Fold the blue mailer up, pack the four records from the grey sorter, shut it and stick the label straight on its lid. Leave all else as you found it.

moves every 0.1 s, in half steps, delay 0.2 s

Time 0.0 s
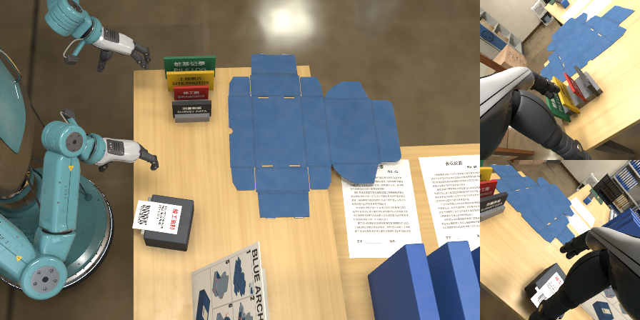C565 R456805384500600500599500516096t515488623i521606624m504606625e419792317 L446809455500600500401500484096t515512623i521394624m504394625e395783516

hold
E504510
E514534
E525562
E532580
E530576
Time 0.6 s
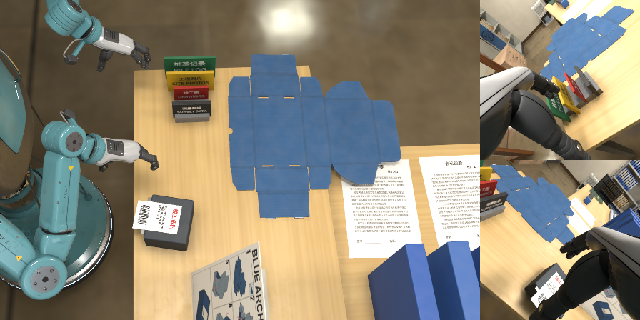C565 R456805384500600500599500516096t515488623i521606624m504606625e419792317 L446809455500600500401500484096t515512623i521394624m504394625e395783516

E520551
hold
hold
hold
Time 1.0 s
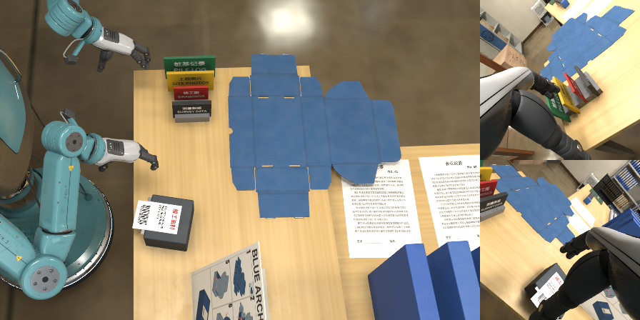C565 R456805384500600500599500516096t515488623i521606624m504606625e419792317 L446809455500600500401500484096t515512623i521394624m504394625e395783516

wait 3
B501500500
B507503497
B519507491
B533511485
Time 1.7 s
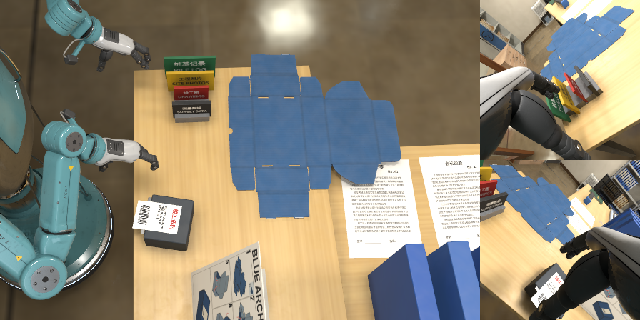C565 R456805384500600500599500516096t515488623i521606624m504606625e419792317 L446809455500600500401500484096t515512623i521394624m504394625e395783516

B544515481
B552518478
B556519476
B556518475
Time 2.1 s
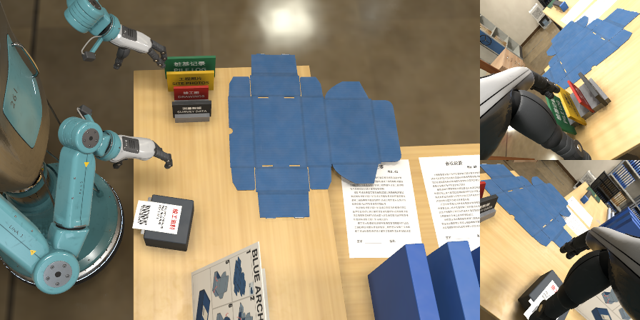C565 R467805386500600500599500512096t515488623i521606624m504606625e427792320 L460809458500600500401500488096t515512623i521394624m504394625e411783521

B552517477
B545515480
B535512484
B522508490
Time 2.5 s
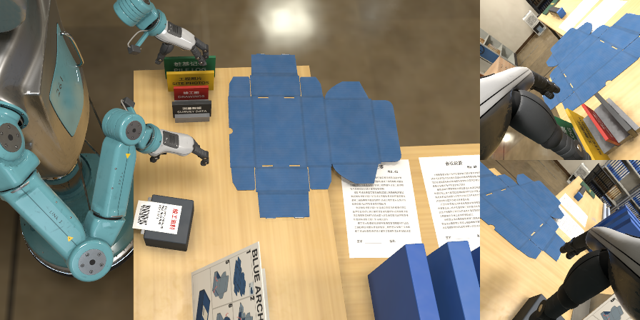C565 R488806390500600500600500505096t515488623i521606624m504606625e443792327 L486809462500600500400500495096t515512623i521394624m504394625e442783528

B509503496
hold
hold
hold
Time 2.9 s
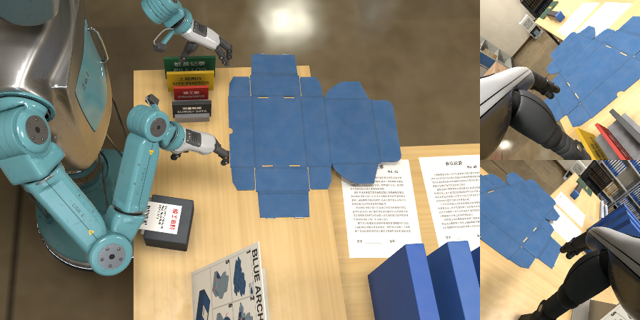C565 R498806391500600500600500501096t515488623i521606624m504606625e451792330 L499809463499600500400499498096t515512623i521394624m504394625e456783530

hold
hold
hold
R512500500502482498500t500502501i500498501m500497500 L511498508498518498500t500498501i500502501m500503500
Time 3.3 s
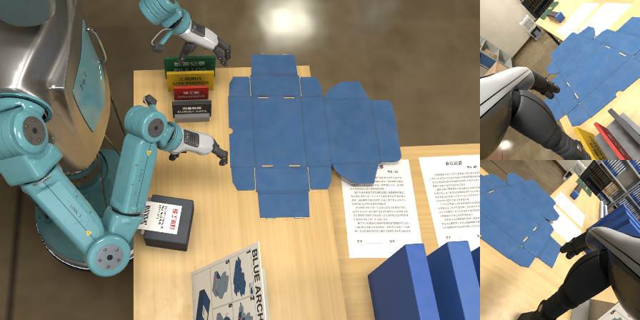C565 R497805391500600500600500502096t515488623i521606624m504606625e450792329 L498809462500600500400500498096t515512623i521394624m504394625e455783530

R528502502505464497500t500508501i500492501m500492500 L524498518497538495500t500492501i500508501m500508500
R536502503505452495500t500511501i500489501m500488500 L531498525495550495500t500489501i500511501m500512500
R540504504505448495500t500512500i500487500m500488500 L533500525493556495500t500488500i500513500m500512500
R542504502507444493500t500512500i500489500m500488500 L537500525493560495500t500488500i500511500m500512500
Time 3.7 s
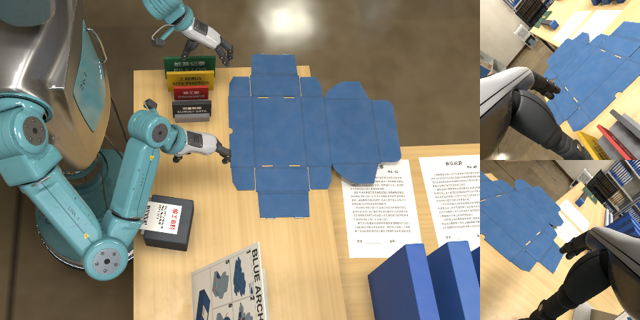C565 R500806391501600501599499514096t515491624i521602625m504603625e449790326 L500809464501600499401501511096t515509624i521398625m504397625e453780535

R544502502507442493500t500512500i500489500m500488500 L537498527493560495500t500488500i500511500m500512500
R544502502507442493500t500514500i500488500m500488500 L537496527493560493500t500486500i500512500m500512500
R544502502507444493500t500513500i500489500m500488500 L538496528493560493500t500487500i500512500m500512500
R544502500509444493500t500511500i500488500m500488500 L538498528493558493500t500489500i500512500m500512500
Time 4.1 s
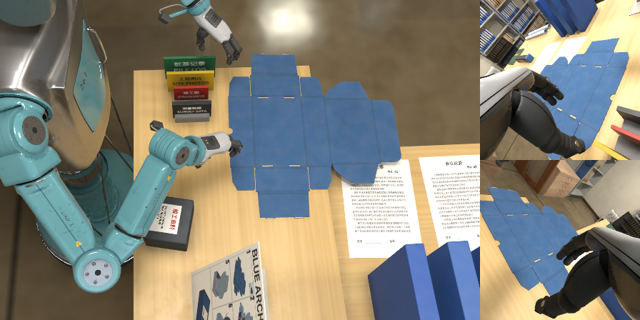C565 R508806392504600506586494551066t515506624i521587626m504588625e448784319 L507809469503600494414505551066t515494624i521413626m504413625e447771546

R544502500507444495500t500509500i500489500m500488500 L540498528493558495500t500491500i500511500m500512500
R544502502507444493500t500508500i500494500m500495500 L539498526493560495500t500492500i500505500m500505500
R544502504507444493500t500502500i500496500m500496500 L539496526493560493500t500498500i500504500m500504500
R544502502507444493500t500503500 L537498525493560493500t500497500
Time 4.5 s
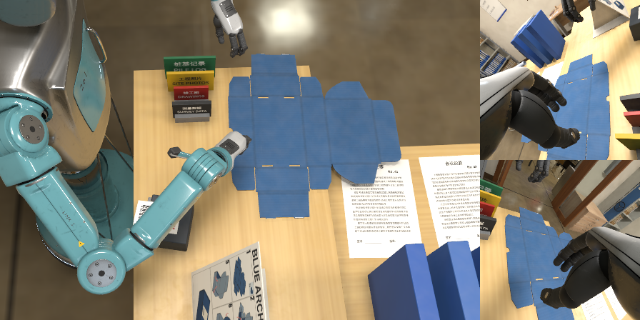C565 R517807392504599512558488580037t515520624i521572626m504573625e453780318 L515808475503599488443512581037t515480624i521428626m504428625e447765548

R542502502505446493500t500504499i500495499m500497499 L537498523493560493500t500496499i500505499m500503499
R538502503505452495500t500501500i500499500m500499500 L533498521493552493500t500499500i500501500m500501500
R530502502505460495500t500501500 L526498518497542495500t500499500i500499500
R518502501503476496500i500502500 L515498510498524498500
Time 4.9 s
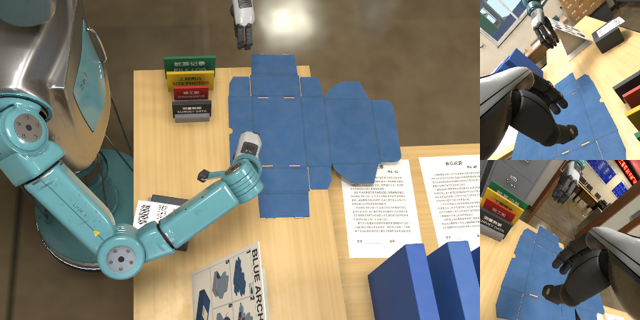C565 R526807393502598519522481596028t515525624i521568625m504569625e463778326 L523808480501598481482519597028t515475624i521432625m504431625e456767541

R506502499500490498500i500501500 L506500503500510498500i500499500
R500500500
hold
R500500500 L500500500
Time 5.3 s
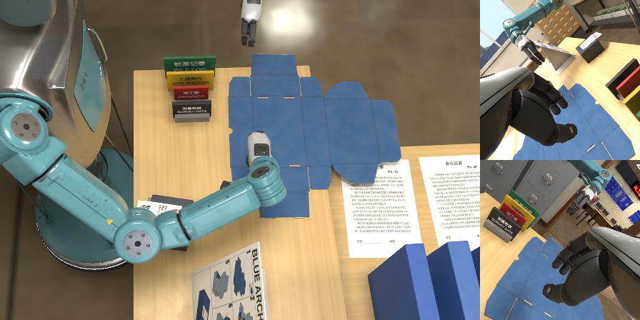C565 R531808394500598521502479598028t515525624i521568625m504568625e469776333 L526807482500598479503521598028t515474624i521432625m504432625e463767535

R500504500 L500504500
R500516500e499522504 L500514500e499528496
R500530500e501546508 L500530500e499554490
R500546500e501560508 L500546500500500502500e499570490
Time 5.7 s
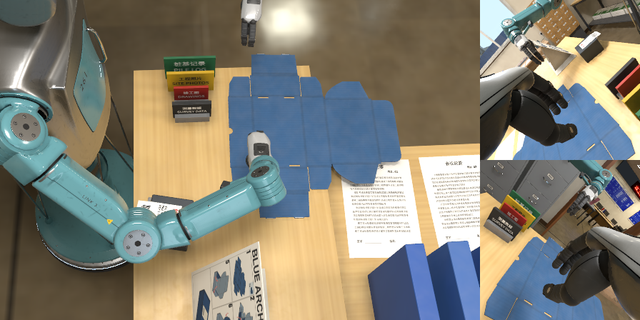C565 R531808394501598521502479598028t515526624i521568625m504568625e469776333 L526808482500598479503521598028t515474624i521432625m504432625e463767535

R502554500e501562506 L502554500e501570490
R500556500e501560506 L500556500e501568492
R500546500e502554502 L500546500e501560496
R500538500e504550501 L500540500e502554498
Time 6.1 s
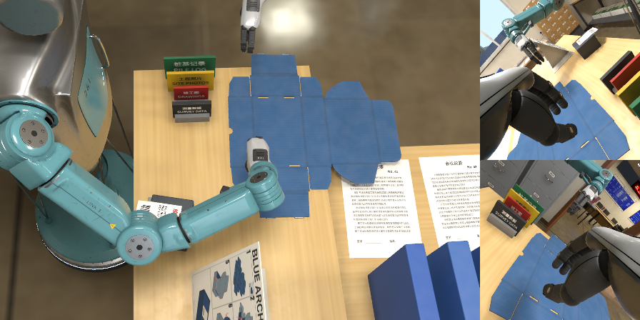C565 R531817394500598521502479598028t515526624i521568625m504568625e469787334 L526816482499598479502521598028t515474624i521432625m504432625e463780533

R500538500e504548499 L500540500e502552500
R500542500500500502500e504548499 L500540500e502552500
R500542500e504550499 L500542500e502554500
R500542500e502552498 L500542500e502556500
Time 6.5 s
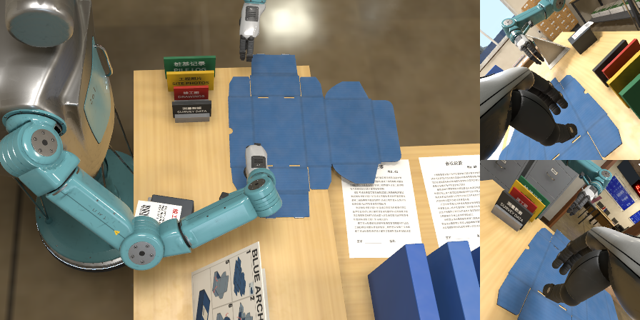C565 R531826394501598521502479598028t515526624i521568625m504568625e469798335 L526826482499598479502521598028t515474624i521432625m504432625e463792532

R500542500e503552496 L500540500e502556500
R500540500e503552496 L500538500e502556498
R500532500e505550497 L500532500e504554501
R500518500500500498500e505540497 L500520500e504542501
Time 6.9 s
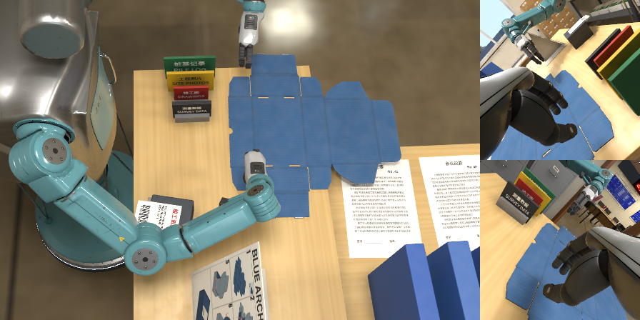C565 R531835394500598521502479598028t515526624i521568625m504568625e470808334 L526835482499598479502521598028t515474624i521432625m504432625e463803532

L500506500e502522498
R498498500
hold
hold
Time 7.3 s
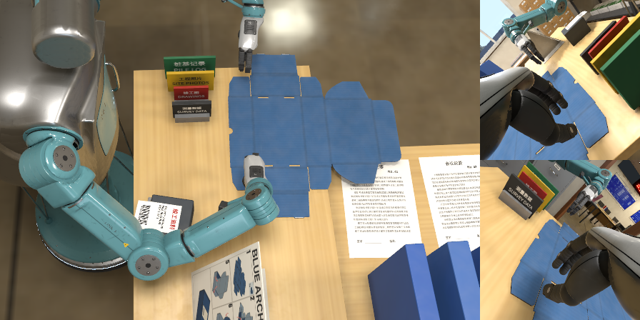C565 R531839394501598521502479598028t515526624i521568625m504568625e471816333 L526839482499598479502521598028t515474624i521432625m504432625e464812532

hold
hold
E499486
E496459
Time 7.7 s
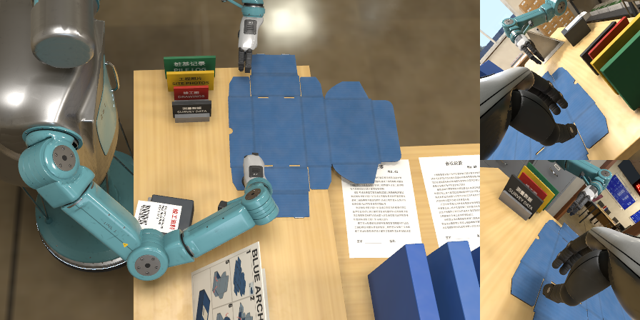C565 R530839394501598521502479598028t515526624i521568625m504568625e471816333 L526839482499598479502521598028t515474624i521432625m504432625e464812532

E492427
E489407
E489407
E492429
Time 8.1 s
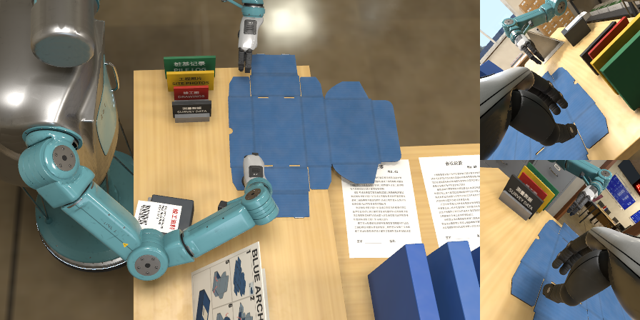C565 R530839394501598521502479598028t515526624i521568625m504568625e471816333 L526839482499598479502521598028t515474624i521432625m504432625e464812532

hold
hold
hold
hold
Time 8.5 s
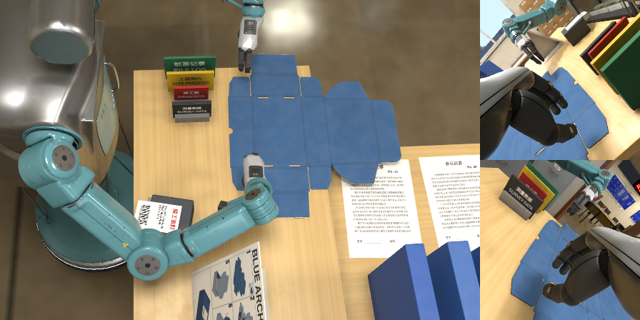C565 R530839394501598521502479598028t515526624i521568625m504568625e471816333 L526839482499598479502521598028t515474624i521432625m504432625e464812532

hold
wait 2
R504524500498498500500 L504522500500496500500
R506546501498496500500 L506546501500494498500
R506562503500496502500 L506562499
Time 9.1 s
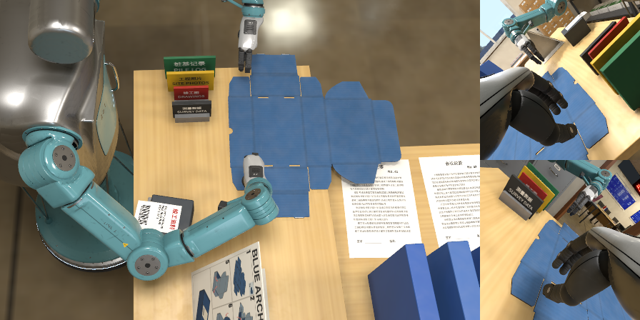C565 R530839394501598521502479598028t515526624i521568625m504568625e471816333 L526839482499598479502521598028t515474624i521432625m504432625e464812532

R506562503500496500500 L506562499500496500500
R504554502500498500500 L504552498
R500540502 L500542498
R498530502 L500532498
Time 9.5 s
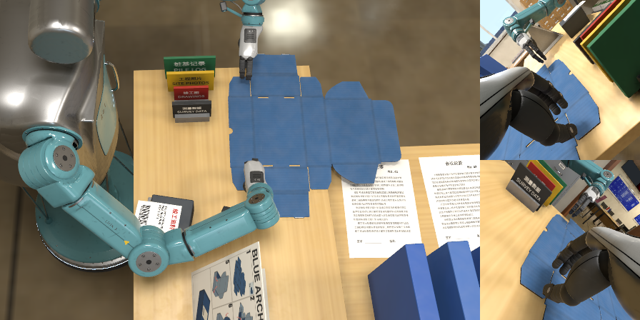C565 R532850394500598521499479598028t515526624i521568625m504568625e470819336 L528850482500598479499521598028t515474624i521432625m504432625e463816530

R500524500 L500524500
L500514500
R500508500
Rt499499500 Lt500501500
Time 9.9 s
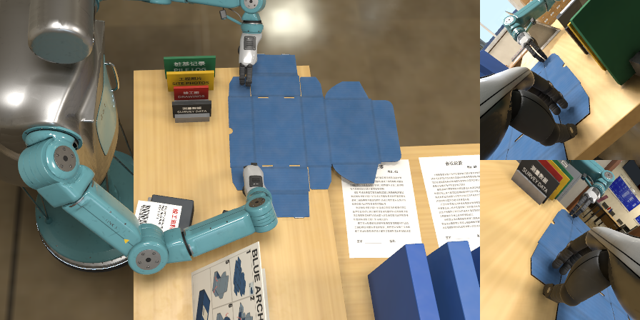C565 R532857394500598521499479598027t516526624i521568625m504568625e469820338 L528857482501598479499521598027t515474624i521432625m504432625e462818529

Rt499498501
hold
R499506506 L500504496t499501501
R499506512 L501504488
R498504518t499498500 L500502482t499501501
R500506522 L500502480
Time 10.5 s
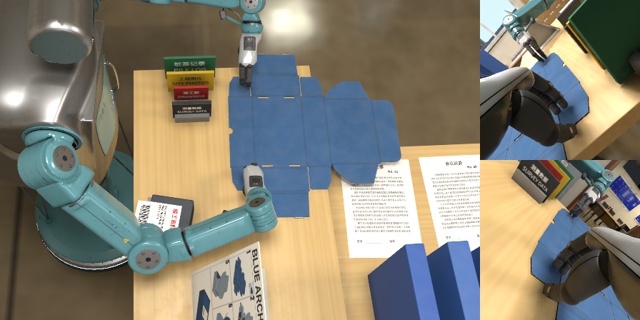C565 R532857395500598520499480598027t516526625i521568625m504568625e470820338 L528857482501598479499521598028t515474624i521432625m504432625e462818528

R500498518 L502498482
R499488512t500502500 L501486486
R499476510 L501474488t500497499
R499466514t500505499 L499464488
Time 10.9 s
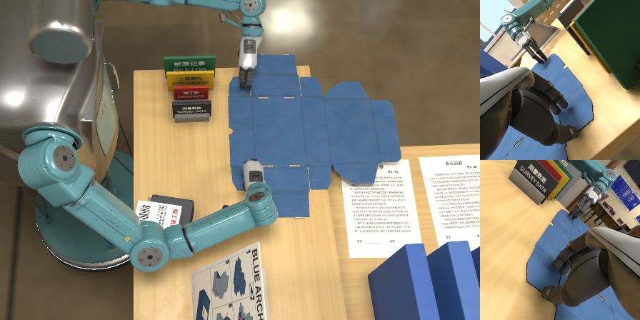C565 R532856398500598520499480598031t515522625i521568625m504568625e470821339 L528857479501598480499520598030t514477625i521432625m504432625e463818527

R498462518t500507499 L499462484t501493498
R500464522t501509499 L500464478t501491498
R500466526t501511498 L500466472t501490498
R499470532t501513498 L501470470t501488498
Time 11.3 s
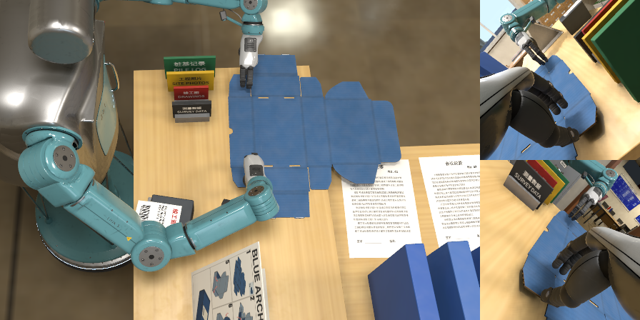C565 R531851400500598520500480598035t514518625i521568625m504568625e471819339 L528851477501598480498520598034t514481625i521432625m504432625e464817528

R498478528t501515498 L500478472t502486498
R498492518t501517497 Lt502485498
Rt501518497 Lt502484498
Rt502518497 Lt502484498
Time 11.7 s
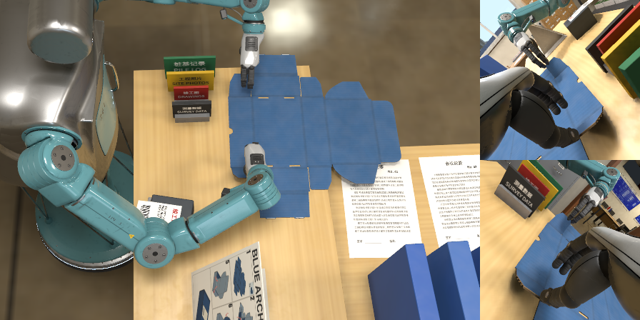C565 R531844404500598520500480598035t514518625i521568625m504568625e474818341 L528844472501598480498520598034t514481625i521432625m504432625e466815527

Rt502518497 Lt502485497
Rt502517496 Lt502486497
Rt502517496 Lt502486497
hold
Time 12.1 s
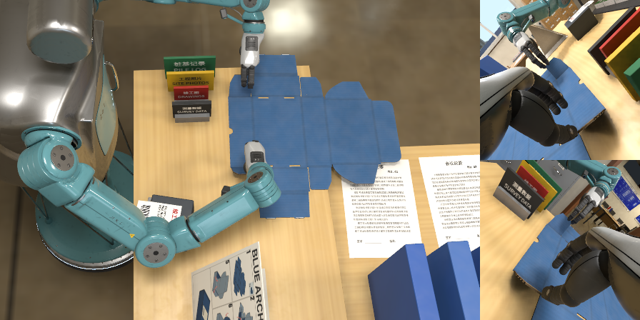C565 R531843405500598519499481598031t515523625i521568625m504568625e474817341 L528843472501598480498520598029t514476625i521432625m504432625e466815527

hold
hold
Lt503490498
Rt501508499 Lt503491499
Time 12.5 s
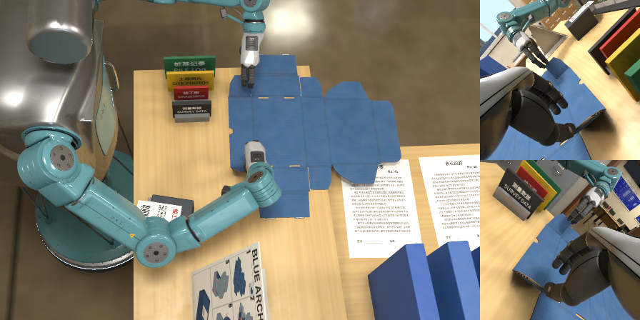C565 R531842405500598519499481598025t515529623i521568625m504568625e474817341 L528843472501598480498520598026t515472624i521432625m504432625e466815527

Rt500506499 Lt503492499
Rt500503500 Lt503493499
Rt500501501
Rt500500501 Lt503493499
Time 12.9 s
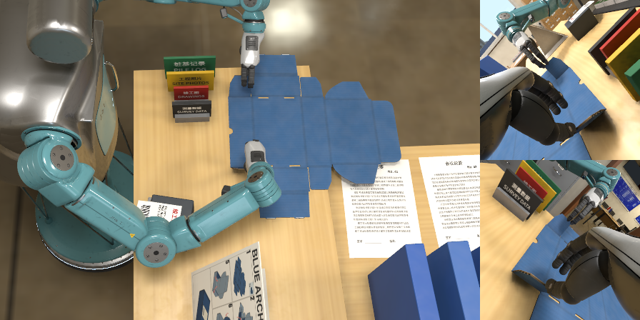C565 R531842405500598520499480598020t516533622i521568625m504568625e474817341 L528842472501598480499520598026t515472624i521432625m504432625e466815527

R498520496t500500501 L500514502
R500522476t500501500 L498518524t503493499
R499524460 L496522542
R500522452 L496522548t502495499
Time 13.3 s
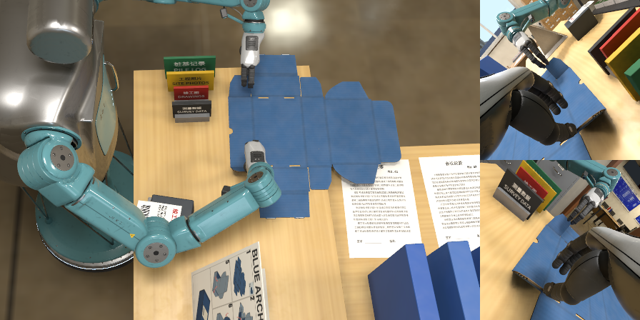C565 R531843404500598519499481598027t515527625i521568625m504568625e474817341 L528843472501598480499520598026t515473624i521432625m504432625e466815527

R500526456t500498500 L498526544t499504500
R501536468t500496500 L499536530t498507501
R501544484 L501544516t498507501
R500544496 L500544504
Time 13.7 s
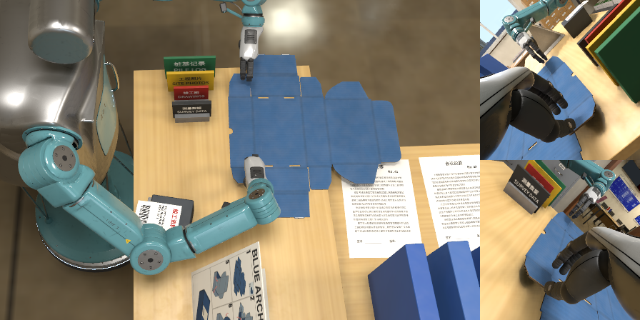C565 R531848395500598521499479598024t515529624i521568625m504568625e471818337 L528848481501598479499521598021t517468623i521432625m504432625e463815530

R499536508 L501536492
R500524518 L500522480
R500512526 L500510474
R499504530 L501504470
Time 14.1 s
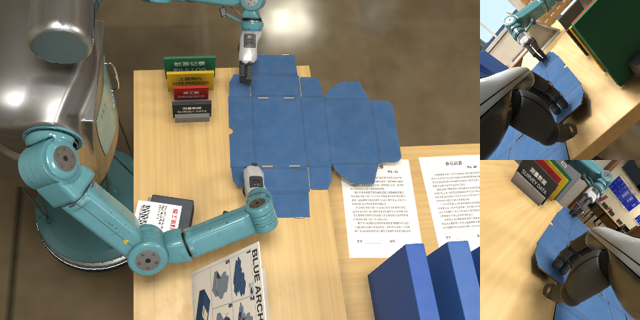C565 R532856394500598521499479598028t515526624i521568625m504568625e469820338 L528856482500598479499521598027t515474624i521432625m504432625e462818529

R497500530502500500500 L500498472498502500500
R498490526506500501500t500503500 L500490478494504499500
R498478520510500501500t500504500 L502476482490506501500
R500466518510500499500t500503500 L500464482490506501500t500498500
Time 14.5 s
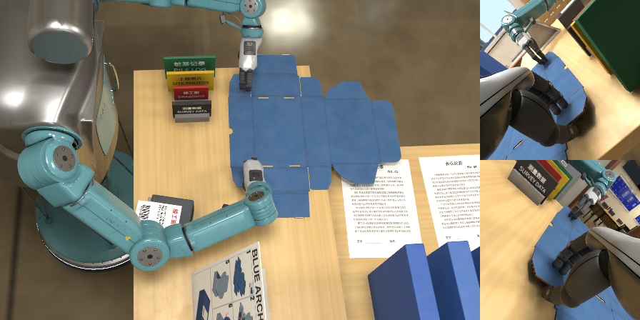C565 R532857399500598521499479598031t515522624i521568625m504568625e470821340 L528857477501598479499521598030t515477625i521432625m504432625e463819526

R500462522510500499500 L500462476490506499500
R499462530510500501500t500502500 L501462470490506499500t500498500
R499466540510500501500 L501468462490506501500
R498474546512500501500 L502476454490506501500t500498499
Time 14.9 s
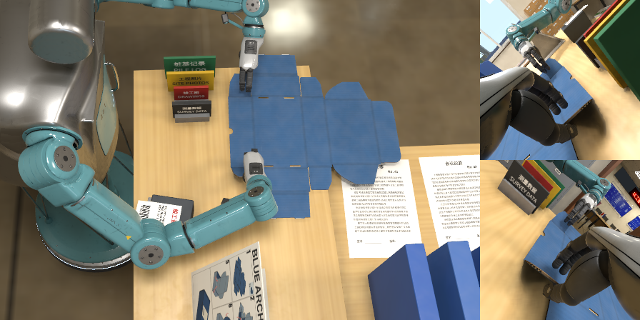C565 R531851404500596527499473596028t515526624i521568625m504568625e470821341 L528850473500596472503528596028t515475625i521432625m504432625e465818525

R498486550512500499500 L502486450490506501500
R498498550510500499500 L502498448490504501500
R498510550510500501500 L500510450490504501500
R498520548510500501500 L500522454490506501500
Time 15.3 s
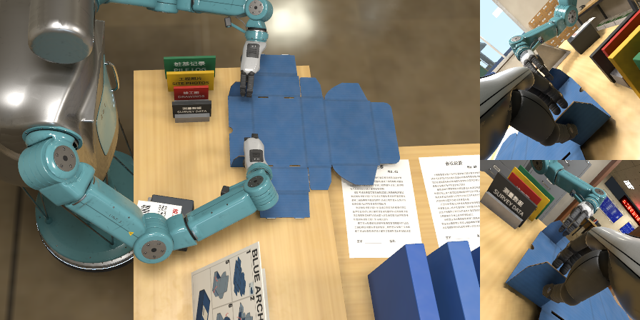C565 R531845413500594535499465594028t515525625i521568625m504568625e472822345 L528845463498594465507535593028t515475624i521432625m504432625e468818521

R498530542510500499500 L501528460490506501500
R499534532510500499500 L501532468490506501500
R498534522510500501500 L500534476492504501500
R499532514508500501500 L501534484494504501500
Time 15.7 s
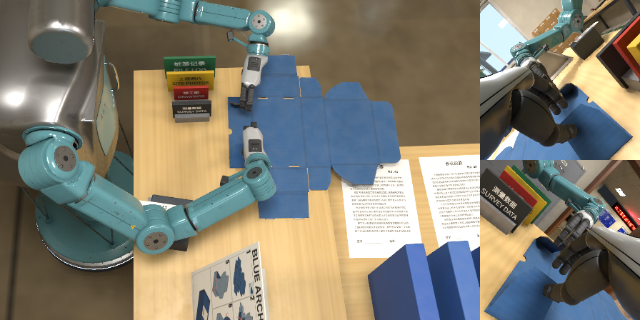C565 R530848423499591541499459591027t515526625i521568625m504568625e471825351 L529848454496591459510542590028t515474624i521432625m504432625e470820514

R499526508 L501526492494502499500t499499501
R500520504502500498500t500499500 L500516496t499500501
Rt500497500 L500516498
Rt500496500 Lt499503501
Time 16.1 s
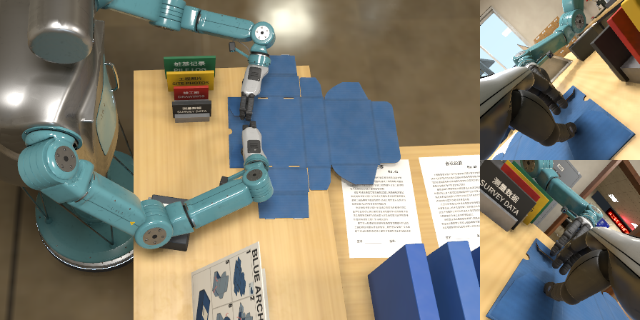C565 R530853426499589546499454589024t515529624i521568625m504568625e470826355 L529854450494588454513547588025t516472624i521432625m504432625e471821509

R499518506t500495501 Lt499504501
Lt498505501
Rt499494502 Lt498506501
Rt499493502 Lt498507501
R500510502500500502500 L498508498500500502500
R500496498496500502500t499492502 L498494502504498500500t497508501
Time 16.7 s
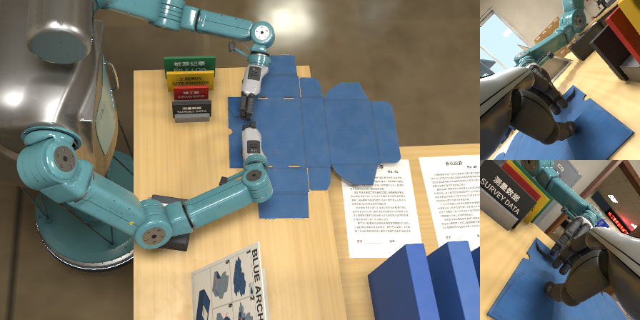C565 R530854426500588547499453588025t516529623i521568625m504568625e470827355 L529854450494589454513547588024t516471624i521432625m504432625e471821509

R501480488492500501500t499492502 L499478514506496501500t498508501
R500462472490500499500t499492502 L499460530510494499500t498507501
R500456458490500499500 L498456542512494499500e494482544
R503466446488500499500t500499500 L497466554512492499500t500500501e492480547
